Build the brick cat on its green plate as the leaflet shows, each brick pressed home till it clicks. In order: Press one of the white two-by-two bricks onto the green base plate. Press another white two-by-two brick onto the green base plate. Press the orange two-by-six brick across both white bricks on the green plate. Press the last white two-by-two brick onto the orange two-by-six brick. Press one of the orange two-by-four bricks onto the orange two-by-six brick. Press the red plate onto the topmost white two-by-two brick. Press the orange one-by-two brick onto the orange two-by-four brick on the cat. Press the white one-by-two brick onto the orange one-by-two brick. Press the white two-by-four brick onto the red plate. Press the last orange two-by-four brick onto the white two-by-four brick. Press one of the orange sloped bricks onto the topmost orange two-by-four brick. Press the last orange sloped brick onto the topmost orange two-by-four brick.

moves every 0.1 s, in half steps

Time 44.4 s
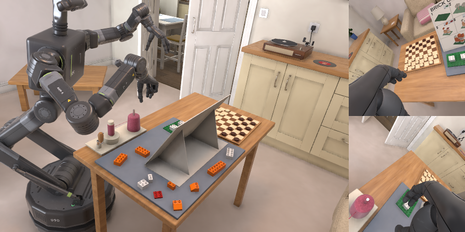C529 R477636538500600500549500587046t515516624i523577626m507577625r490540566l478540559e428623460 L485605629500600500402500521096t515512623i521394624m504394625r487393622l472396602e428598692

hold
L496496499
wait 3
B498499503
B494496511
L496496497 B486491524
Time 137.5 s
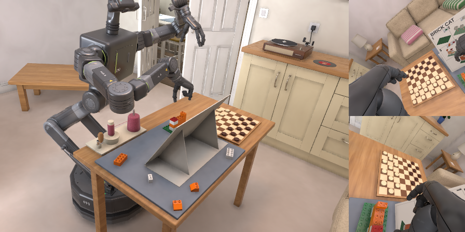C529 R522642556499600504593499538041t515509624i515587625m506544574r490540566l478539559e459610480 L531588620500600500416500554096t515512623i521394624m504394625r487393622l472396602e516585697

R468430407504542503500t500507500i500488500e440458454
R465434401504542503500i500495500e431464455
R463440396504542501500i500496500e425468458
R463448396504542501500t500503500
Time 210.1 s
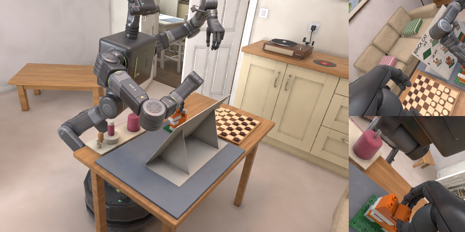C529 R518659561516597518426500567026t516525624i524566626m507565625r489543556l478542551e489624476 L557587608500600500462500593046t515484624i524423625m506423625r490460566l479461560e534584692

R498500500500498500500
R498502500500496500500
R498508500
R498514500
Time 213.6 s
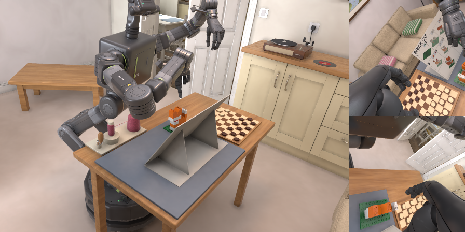C529 R517628549514599500498500600095t515492624i524602626m506602625r490540566l478539559e477604462 L557587608500600500462500593046t515484624i524423625m506423625r490460566l479461560e534584692

R489444432499542504500
R488440422501542506500
R485436413501542506500
R484434407501544504500
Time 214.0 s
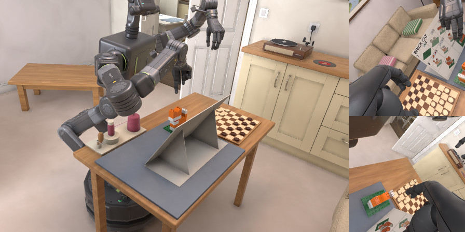C529 R515618537511599497523500597095t515492624i524602626m506602625r490540566l478539559e464598455 L557587608500600500462500593046t515484624i524423625m506423625r490460566l479461560e534584692

R484436407501542504500
R485438413501542504500e428474482
R486442420501542506500e435472487
R488446426501542506500
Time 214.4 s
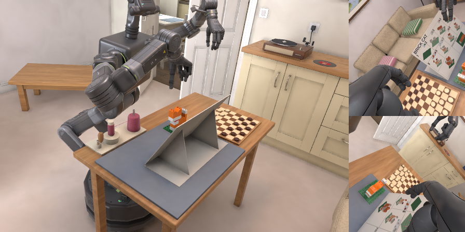C529 R512605517506600496553500585095t515492624i524602626m506602625r490540566l478539559e449593451 L557587608500600500462500593046t515484624i524423625m506423625r490460566l479461560e534584692

R491452434501542504500
R492456440501542504500
R491460444504542503500
R491460446504542503500
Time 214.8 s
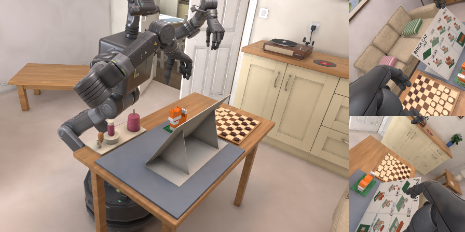C529 R510596505502600497575500566095t515492624i524602626m506602625r490540566l478539559e441590450 L557587608500600500462500593046t515484624i524423625m506423625r490460566l479461560e534584692

R491460446504542503500
R492462451504540503500
R493468459502534502500
R496478471502524502500
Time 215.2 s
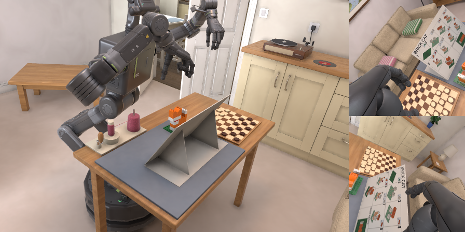C529 R509589495500600500590500544095t515492624i524602626m506602625r490540566l478539559e436588450 L557587608500600500462500593046t515484624i524423625m506423625r490460566l479461560e534584692

R498486484500514502500
hold
hold
hold
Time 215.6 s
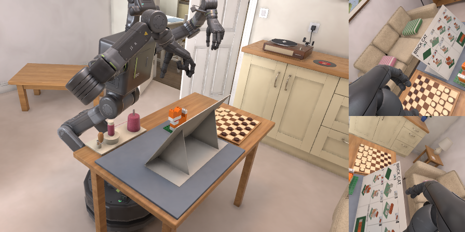C529 R509588493499600500593501538095t515492624i524602626m506602625r490540566l478539559e436587450 L557587608500600500462500593046t515484624i524423625m506423625r490460566l479461560e534584692

hold
hold
R499500504
hold
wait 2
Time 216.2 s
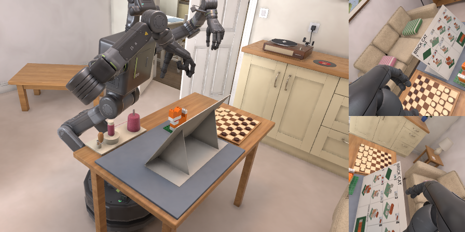C529 R509588494499600500592501538095t515492624i524602626m506602625r490540566l478539559e437587450 L557587608500600500462500593046t515484624i524423625m506423625r490460566l479461560e534584692

hold
hold
hold
hold
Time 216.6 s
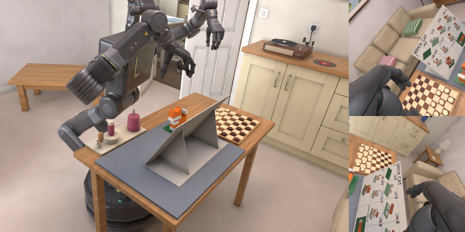C529 R509588494499600500592501538095t515492624i524602626m506602625r490540566l478539559e437587450 L557587608500600500462500593046t515484624i524423625m506423625r490460566l479461560e534584692

hold
hold
hold
hold
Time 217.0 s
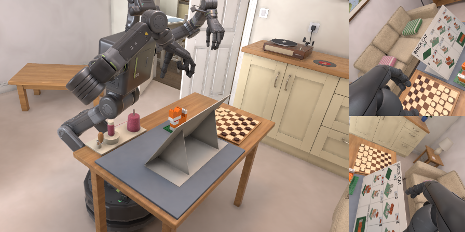C529 R509588494499600500592501538095t515492624i524602626m506602625r490540566l478539559e437587450 L557587608500600500462500593046t515484624i524423625m506423625r490460566l479461560e534584692

done
